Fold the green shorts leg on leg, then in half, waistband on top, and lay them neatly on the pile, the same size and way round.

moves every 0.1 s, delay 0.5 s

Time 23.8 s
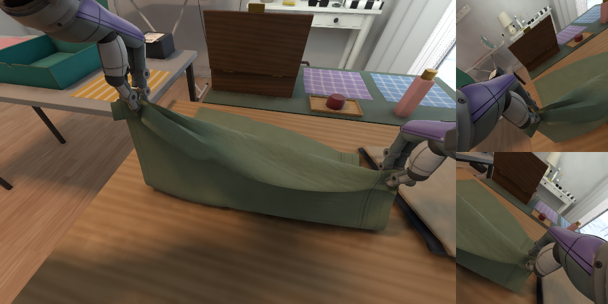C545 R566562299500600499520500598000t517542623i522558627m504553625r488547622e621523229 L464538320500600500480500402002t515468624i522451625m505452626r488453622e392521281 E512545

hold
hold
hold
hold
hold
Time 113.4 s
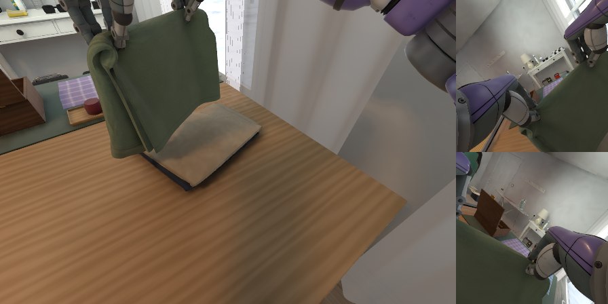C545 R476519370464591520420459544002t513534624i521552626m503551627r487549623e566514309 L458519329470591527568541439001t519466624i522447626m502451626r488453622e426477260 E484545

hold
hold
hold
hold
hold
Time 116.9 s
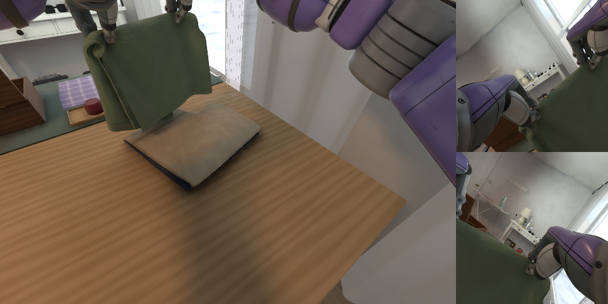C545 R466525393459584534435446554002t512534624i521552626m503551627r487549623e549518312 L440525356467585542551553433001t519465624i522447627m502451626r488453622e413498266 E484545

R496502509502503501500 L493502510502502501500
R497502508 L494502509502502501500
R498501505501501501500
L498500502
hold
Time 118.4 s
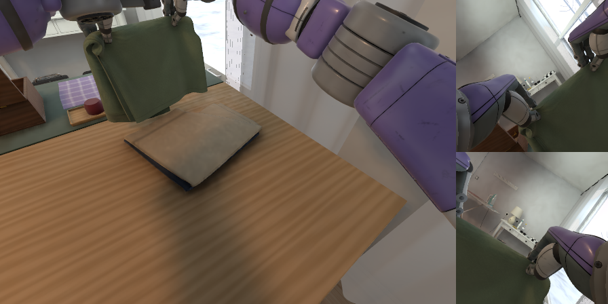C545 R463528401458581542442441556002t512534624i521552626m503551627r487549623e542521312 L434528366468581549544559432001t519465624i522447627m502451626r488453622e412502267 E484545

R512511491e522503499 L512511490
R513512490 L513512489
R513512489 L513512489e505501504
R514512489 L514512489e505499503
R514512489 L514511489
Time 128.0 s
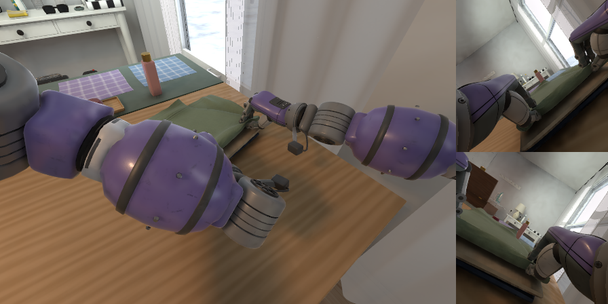C545 R511580361456579543443438555002t512534624i521552626m503551627r487549623e605549283 L483580327467579552543562434001t519465624i522447626m502451626r488453622e445521284 E484545

R504501498 L503501497e507498500
L502502498e505500500
Le501499500
hold
hold
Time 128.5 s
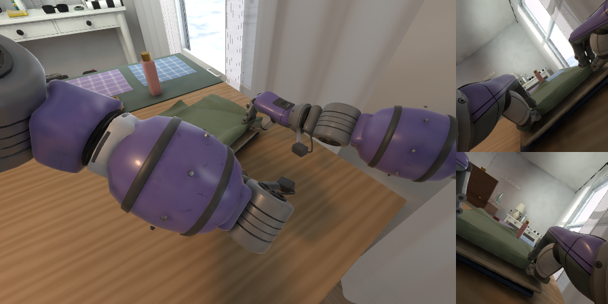C545 R513579360456579543443438555002t512534624i521552626m503551627r487549623e607548281 L485579325467579552543562434001t519465624i522447627m502451626r488453622e448519285 E484545

R500499501t508541480 L500499501t502460481i496528486m504513493
R499499501t506531487i498482492m502492494r500504500 L499499501t500470487i497520491m503507495r499495501
R498498502t503506497i500504499m501510498r499516500 L499498502t497495497i499498498m502489499r497479503
R498498502t502483500i500522500m500522498r500528500 L499498502t496518500i499479500m500474500r499475501e496502500
R498498502t502477501i500527499m501523499r500522499 L498498503t496523500i499475498m501472500r501475500e496503500
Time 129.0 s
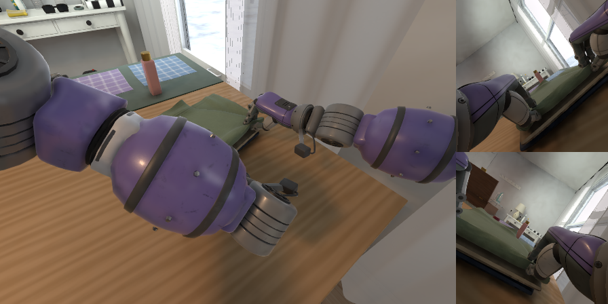C545 R514579359456579543443438555002t512534624i521552626m503551627r487549623e607548281 L486579325467579552543562434001t519465624i522447626m502451626r488453622e449518285 E484545

R498498501t502475500i499524498m501518499r502512498 L498498502t497525500i499475498m501480499r502487498e496501499
R498497501t501489500i500512499m501511500r501507498 L499497502t499512500i500488499m501491499r501491498e497501499
R498498502i500503500m500505500 L499499502t499508500i500497500e496503500
R498500502t500502500m500502500 L499500502
R498498502 L498499503
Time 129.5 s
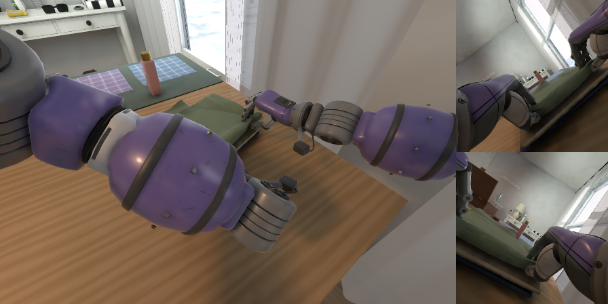C545 R513578360456579543443439555031t514523624i521569626m503570625r487573623e607548281 L485578325467579552543561434032t516477625i521431626m503429626r486429623e448518284 E484545

R498497502 L498498503t501503500i500501500
R498498502 L498498502t501501500
R498498502 L498498502t501500500e497503500
R498498502e499497502 L499498502t500498500e496504500
R498498501e499497502 L499498502t500497500e497503499
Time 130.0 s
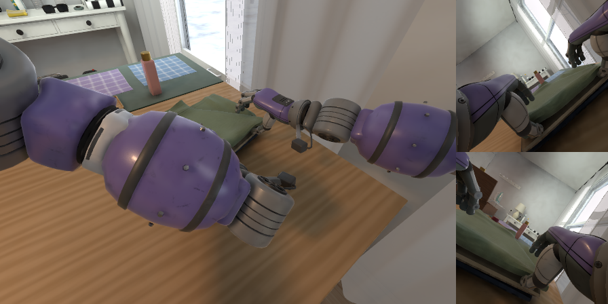C545 R512577361456579543443439555052t515513624i521580625m504580625r488580621e606547282 L485577326467579551543561434053t514488624i521420625m504420625r487420621e446519284 E484545

R499497501e499497501 L499497502
R501500499e501499499 L501499499
R504499497e504499496 L504500497e507495500
R507500495e506499494 L507501495e512493500
R508500494e507497493 L508499494e513491501
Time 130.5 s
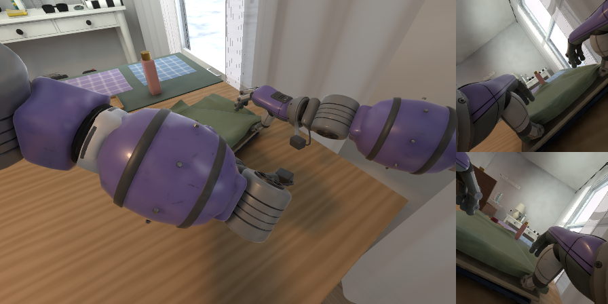C545 R511576362456579543444439555052t515513624i521580626m504580625r488580621e605547284 L484576328467579552543561434053t515488624i521420625m504420625r487420621e444519284 E484545

R508499493e507496492 L508499493e513491501
R508498492e508495492 L509498493e514490499
R509496492e508494491 L509496493e515489500
R510496492e509493491 L510495492e515489499
R509492493e508491492 L509492492e513488498
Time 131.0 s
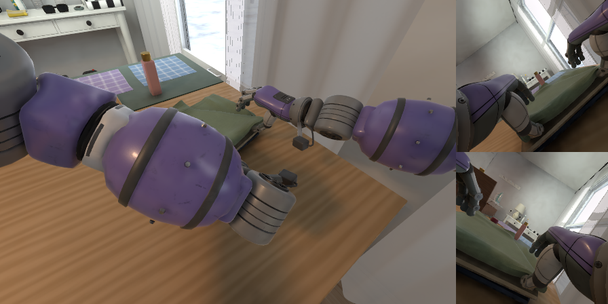C545 R513576360456579543444439555052t515513624i521580626m504580625r488580621e607546282 L486576326467579552543561434052t515487624i521420625m504420625r487420621e448517284 E484545

R508490494e507490493 L508491493e511488498
R506487495e507488494 L506488495e507487497
R504487497e502493498 L504486497e503488497
R501484499499500499500e502488501 L501484499498500499500e494490498
R499483501497500497500e501492502 L499482501496500498500e486493498
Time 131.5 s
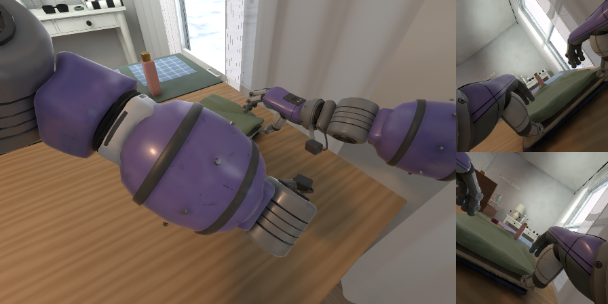C545 R518574356456579543443439555052t515513624i521580626m504580625r488580621e611543277 L490574322467579552543562434052t515487624i521420625m504420625r487420621e455511284 E484545

R497481503496500495500e497486508 L497482503495500497500e479497499
R495483504495500495500e495485511 L495482505494500496500e477499500
R494482506495500494500e493487513 L494484506493500496500e475502499
R493485505494500494500e495496509 L493485506493500495500e478498497
R493486505493500493500e489494515 L493485506493500495500e482488494
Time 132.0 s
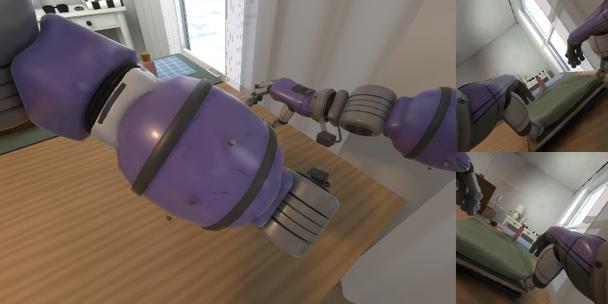C545 R520566355457580542443440556052t515513624i521580626m504580625r488580621e613538277 L492567321468581550544559432052t515487624i521420625m504420625r487420621e454506283 E484545

R493487506493500493500 L493486506492500495500e486479491
R493487506493500493500 L493487506492500495500
R493487506493500493500 L493487507492500494500
R493489506493500493500 L493490506492500495500
R493490506494500493500 L493491506492500495500
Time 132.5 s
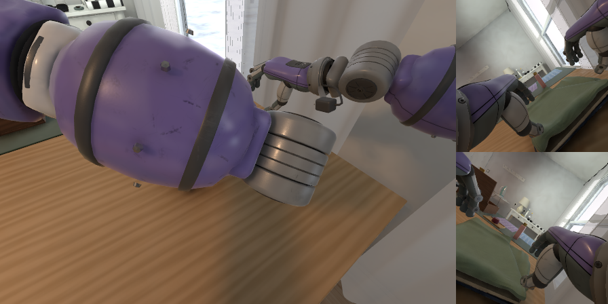C545 R517559357466588533437453561052t515513624i521580626m504580625r488580621e609533283 L489559323475588539548547426052t515487624i521420625m504420625r487420621e443504281 E484545

R493491506494500494500 L494491505493500495500
R494492505495500495500 L495492505494500496500
R495493504496500495500 L495493505494500497500
R496494503497500496500 L496494504495500497500
R497497502 L497497502
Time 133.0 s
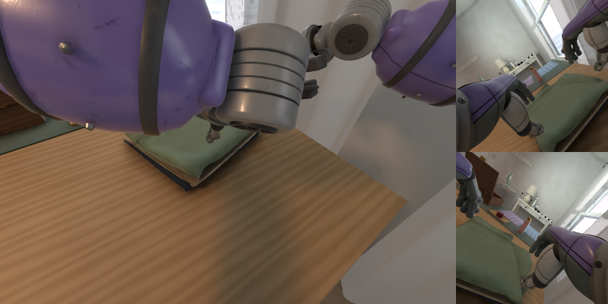C545 R514553360478595522432469566052t515513624i521580626m504580625r488580621e601529292 L486553326483595526552531420052t515487624i521420625m504420625r487420621e435500278 E484545

R499499501499500499500
hold
R500500500
hold
hold
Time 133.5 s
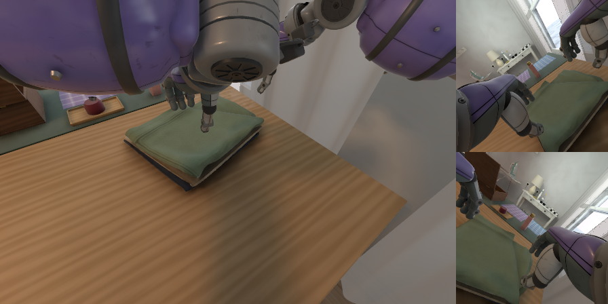C545 R511550362485598515430479568052t515513624i521580626m504580625r488580621e595526297 L484550327489598517553521418052t515487624i521420625m504420625r487420621e431499276 E484545

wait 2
R499500500
hold
R500500500
hold
Rt504503501i500503500m500501500
Rt528516499i501519498m500512502r500505501
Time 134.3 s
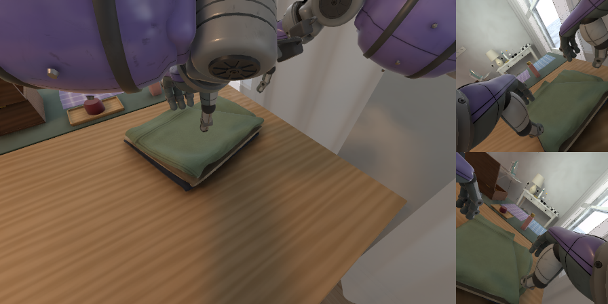C545 R511550362485598515430479568052t515513624i521580626m504580625r488580621e595526297 L484550327489598518553521418052t515487624i521420625m504420625r487420621e431499276 E484545

Rt549539487i503541489m500538499r499520500
Rt550559469i505552478m500558488r497542493
Rt523569456i504540477m500556478r495554480
Rt494557460m500536478r496543477
Rt484533477i501509491
Ri501506494m501507493r499509491
Rt493504498
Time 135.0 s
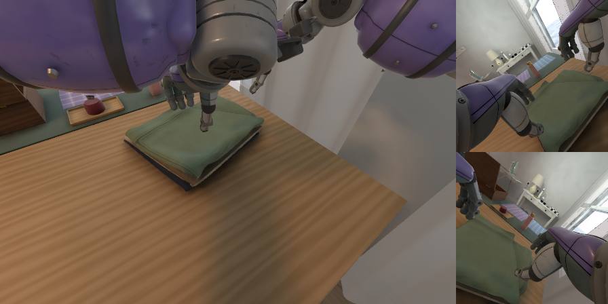C545 R511550362485598515430479568055t553536620i523609621m504604627r487592622e595526297 L484550327489598518553521418052t515487624i521420625m504420625r487420621e431499276 E484545

R500502501 L497499498t500505500i500494500m500494500r500494500
R499505503 L490497495499501499500t500511500i500488500m500489500r500488500
R498507505 L484495493498502499500t500516500i500484500m500484500r500484500e481494490
R498508506 L480495491498503499500t500518500i500486501m500482500r500484500
R498510507 L478494489498503499500t500516499i500486499m500484500r500487500
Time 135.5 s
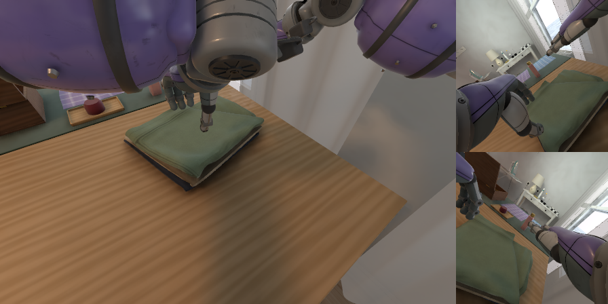C545 R511550362485598515430479568030t559602575i527642598m504653602r482644598e595526297 L484550327489598518553521418052t515487624i521420625m504420625r487420621e431499276 E484545

R498512507 L476493488497503499500i500491498
R498513508499500499500 L473493487497504499500r500494500
R498513509 L470493486497504499500i500497499
R497513509 L469493485497504498500e468500475
R497515509 L467493485496504498500e467500471
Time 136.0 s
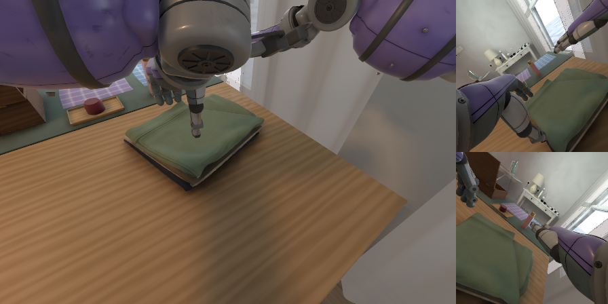C545 R511553364485598514430479568030t556604574i527643597m505654601r482645597e594528298 L478548324490598516551519416089t515506625i521401626m504401625r487401622e422498271 E484545

R497516510500499499500 L466493484496504499500
R496516510 L465494484496504499500
R495515510e491503505 L464495484496505498500
R496516509499500500500e492503504 L464496485496505498500
R495516510e491504505 L464497485496504498500e473518467
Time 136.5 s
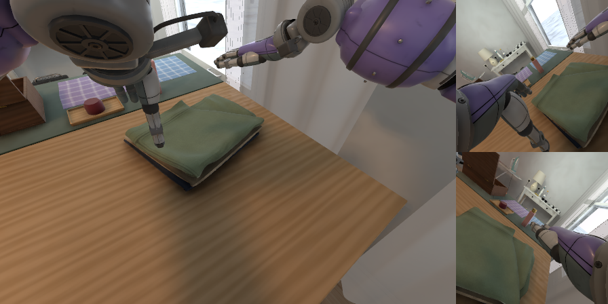C545 R510560368486598514429480568030t556604574i527643597m505654601r482645597e591530300 L463545317494599512545513412096t515512623i521395625m504394625r487393622e405498259 E484545

R496516509 L465498486496504499500e477520469
R495514509500500499500 L466499486496504499500
R495514508 L467498486497504499500
R495515507 L468499487498503499500
R495514507 L470499488
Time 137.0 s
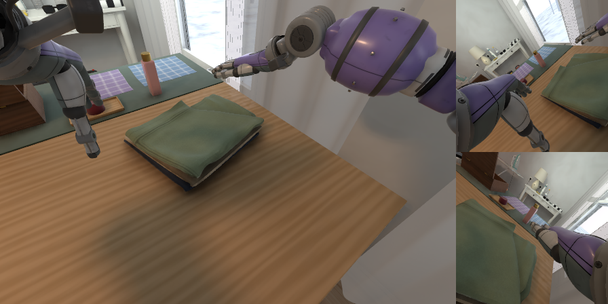C545 R508568373487598512429482568030t556604574i527643597m505654601r482645597e586533302 L445542308498600505538506408096t515512623i521394624m504394625r487393622e390504242 E484545

R495512506 L473499489
R496511506 L476500489
R497510505 L478500491
R496509504 L481500492
R497506503 L486499494
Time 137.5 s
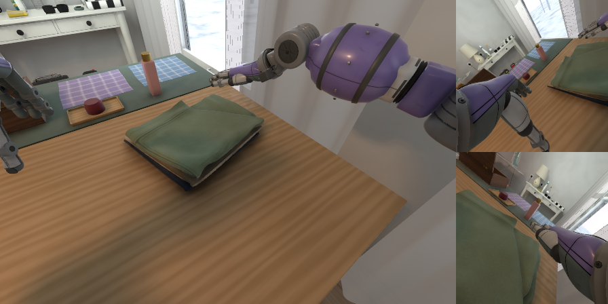C545 R505576377488599512428483568030t556604574i527643597m505654601r482645597e582536304 L428541301500600500532500405096t515512623i521394624m504394625r487393622e381511226 E484545

R499503502 L493500497
hold
hold
hold
R500501500
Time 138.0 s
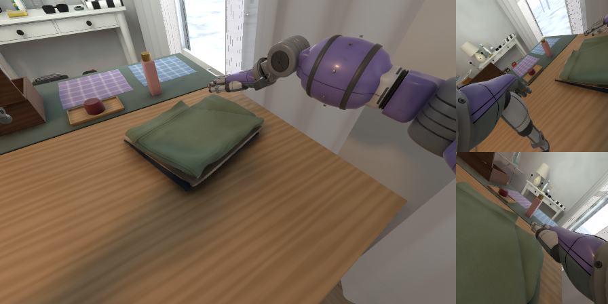C545 R503581380487598512428483568030t556604574i527643597m505654601r482645597e578538305 L417541296500600500532500405096t515512623i521394624m504394625r487393622e379515215 E484545

R500503500
R500506500
R499507500
R499506500
R500506500
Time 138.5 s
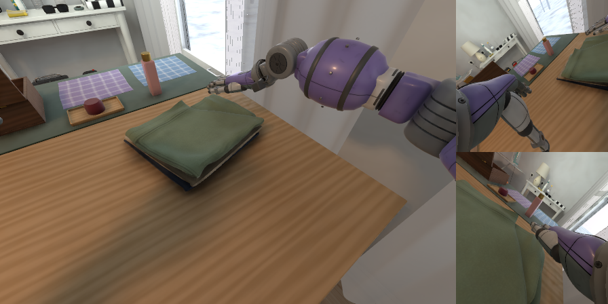C545 R503581380488598512428483568030t556604574i527643597m505654601r482645597e578538305 L416541296500600500532500405096t515512623i521394624m504394625r487393622e379515215 E484545

R500506500
R500506500
R499506500
R500506500
R500506500
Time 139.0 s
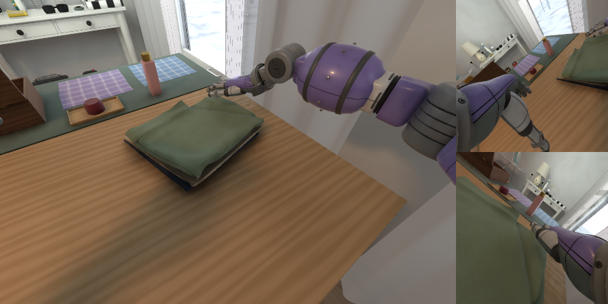C545 R503584380488598512428483568030t556604574i527643597m505654601r482645597e578540305 L416541296500600500532500405096t515512623i521394624m504394625r487393622e379515215 E484545

R500506500
R499506500
R499506500
R500506500
R500506500
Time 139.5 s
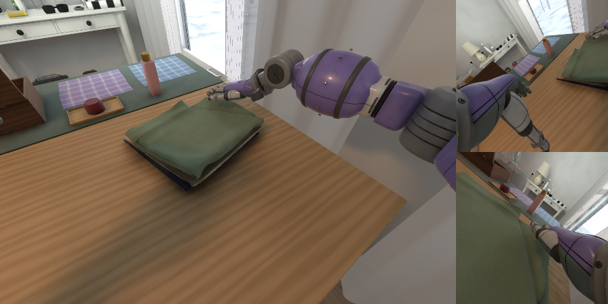C545 R502587380488598512428483568030t556604574i527643597m505654601r482645597e578541305 L416541296500600500532500405096t515512623i521394624m504394625r487393622e379515215 E484545

R500506500
R500506500
R500506500
R500506500
R499506500
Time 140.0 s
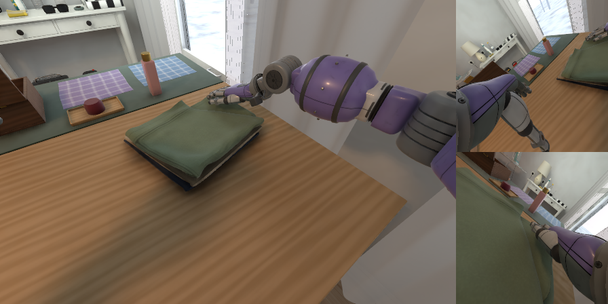C545 R502590380487598512428483568030t556604574i527643597m505654601r482645597e577543305 L416541296500600500532500405096t515512623i521394624m504394625r487393622e379515215 E484545

R500506500
R500505500m499498502
hold
R500500500i500499502m499497503
Rm500497504
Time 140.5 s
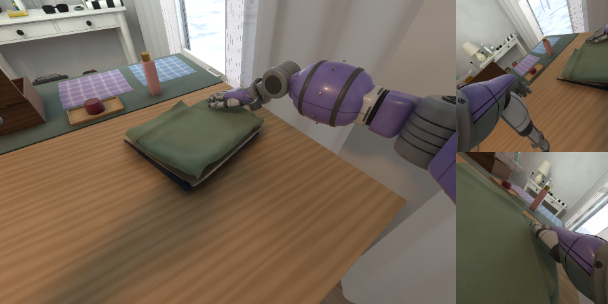C545 R502593380487598512429482568031t556604574i527644596m505655600r482645597e577544305 L416541296500600500532500405096t515512623i521394624m504394625r487393622e379515215 E484545

Rm500497504
hold
hold
Ri500498502m500497503
R500499500
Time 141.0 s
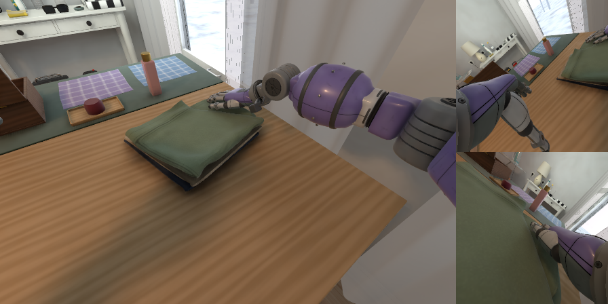C545 R502593380487598513429482567031t556604574i527644596m504654601r482645597e577544305 L416541296500600500532500405096t515512623i521394624m504394625r487393622e379515215 E484545

R500493500m500497504
R500486500i500499501m500497503
R500480500
R497477499i500501499m500501499
R493478496m500503497
R487479492
R481483487
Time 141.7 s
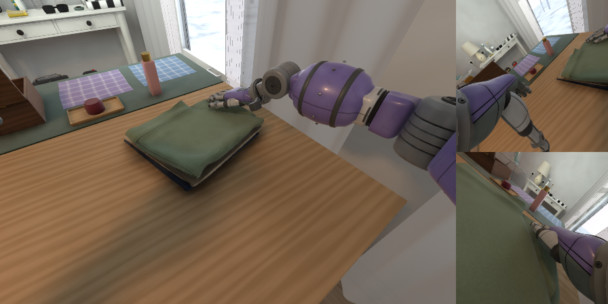C545 R502592380487598512428482568029t556604574i527642598m504652603r482645597e577543305 L416541296500600500532500405096t515512623i521394624m504394625r487393622e379515215 E484545

R477486484
R475490483
R474494484e491495504
R475498484
R477501485
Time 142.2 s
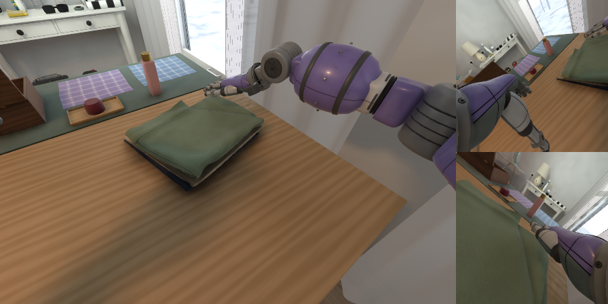C545 R498581378488598512428483568030t556604574i527643597m504653602r482645597e576539306 L416541296500600500532500405096t515512623i521394624m504394625r487393622e379515215 E484545

R479504486
R482505489
R485507490
R489506493
R494503496
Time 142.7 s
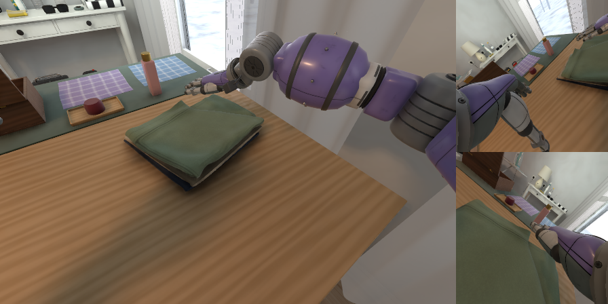C545 R486577370488598512429483568030t556604574i527643597m504653602r482645597e572538308 L416541296500600500532500405096t515512623i521394624m504394625r487393622e379515215 E484545

hold
hold
hold
hold
hold
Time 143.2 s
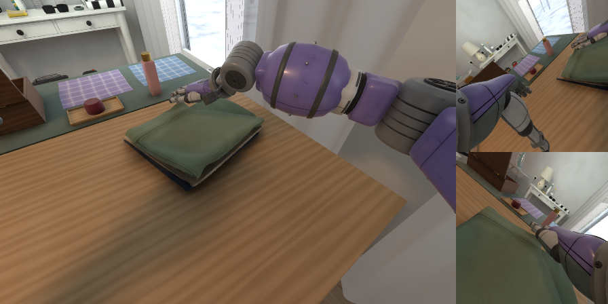C545 R478580364488598512428483568030t556604574i527643597m504653602r482645597e568539308 L416541296500600500532500405096t515512623i521394624m504394625r487393622e379515215 E484545

R501500501
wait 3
R500501500
R500503500
R500505500
R500506500
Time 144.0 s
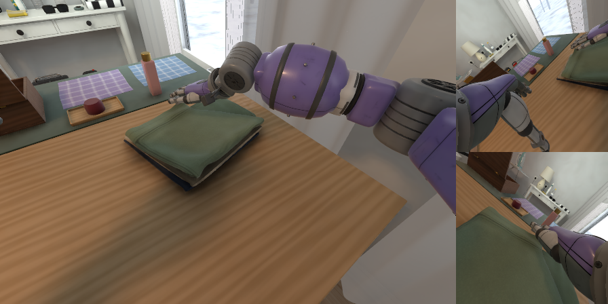C545 R478580365487598512428483568030t556604574i527643597m504653602r482645597e568539308 L416541296500600500532500405096t515512623i521394624m504394625r487393622e379515215 E484545

R500507500
R499507501
R499506501
R499505500
R500506500
R500506500
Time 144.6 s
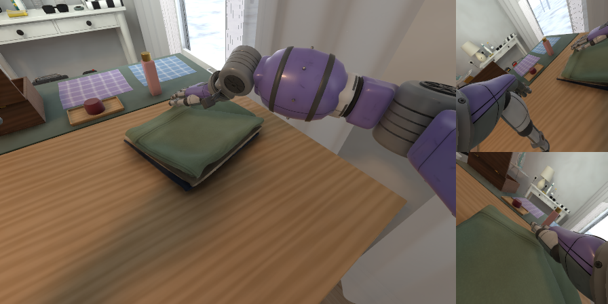C545 R478582365488598512428483568030t556604574i527643597m504653602r482645597e568541308 L416541296500600500532500405096t515512623i521394624m504394625r487393622e379515215 E484545

R500506501
R500506501
R500507500
R500507500
R499506501e499499500
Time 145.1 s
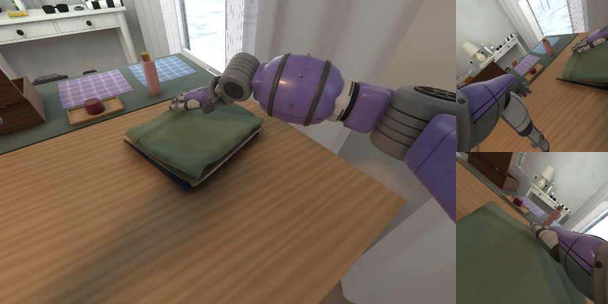C545 R478585365487598512428483568030t556604574i527643597m504653602r482645597e568542308 L416541296500600500532500405096t515512623i521394624m504394625r487393622e379515215 E484545

R499506501
R500505501
R500507500
R500506500
R499506500
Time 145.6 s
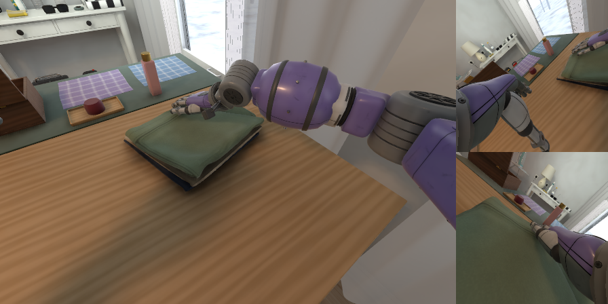C545 R477589365487598512428483568030t556604574i527643597m504653602r482645597e567543308 L416541296500600500532500405096t515512623i521394624m504394625r487393622e379515215 E484545

R499506501
R499507501
R500507500
R500506500
R500506500
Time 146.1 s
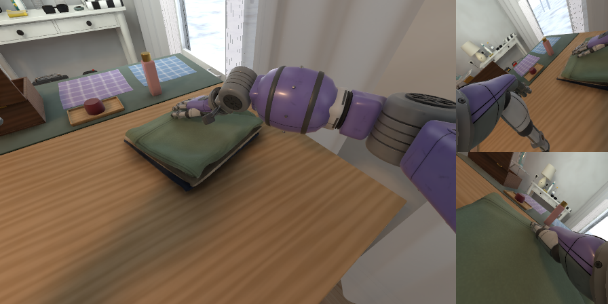C545 R477592365487598512428482568030t556604574i527643597m504653602r482645597e567545308 L416541296500600500532500405096t515512623i521394624m504394625r487393622e379515215 E484545

Ri500498502
R500500500500500500500i500497503
hold
R500500500499500499500i500497504m500499501
hold
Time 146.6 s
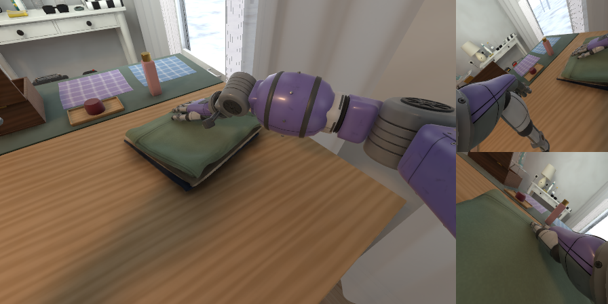C545 R477594366487598513429482567031t556604574i527645595m504654601r482645597e566546308 L416541296500600500532500405096t515512623i521394624m504394625r487393622e379515215 E484545

Ri500497504
hold
Ri501496504
R500498500
R500492500501500500500
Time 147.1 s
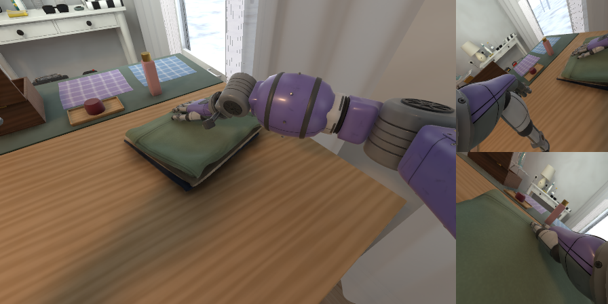C545 R477594366486598513429481568031t556604574i527645596m504654602r482645597e567546308 L416541296500600500532500405096t515512623i521394624m504394625r487393622e379515215 E484545

R500486500502500501500
R500482501502500503500
R501479501503500503500i500501499
R502478502503500503500i499502498
R504476502504500504500
R507475503504500504500i500502498
R510474504504500504500i500501499
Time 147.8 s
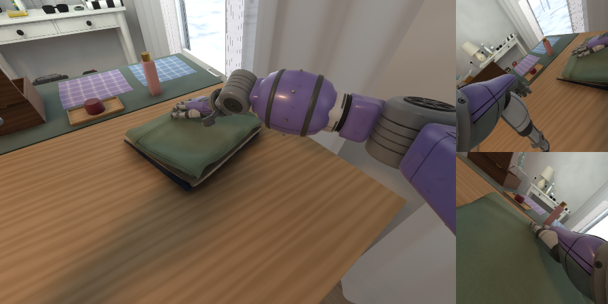C545 R477590366485598515429479567029t556604574i527641599m504653602r482645597e568545307 L416541296500600500532500405096t515512623i521394624m504394625r487393622e379515215 E484545

R512474505504499505500
R515476505504499505500e518490495
R517477506504500505500
R518478507504500504500
R519480507504500504500
